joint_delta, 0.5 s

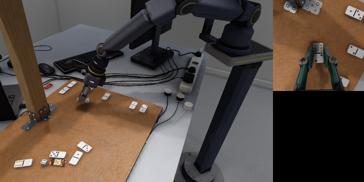R joints -12 74 -36 76 -106 -24 -41, 703 -110 47, 41 -14 -90, -32 -95 0, 23. Camera 774 550 554, -34 -74 -59, -92 38 7

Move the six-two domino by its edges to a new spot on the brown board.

R524544506448507504500477
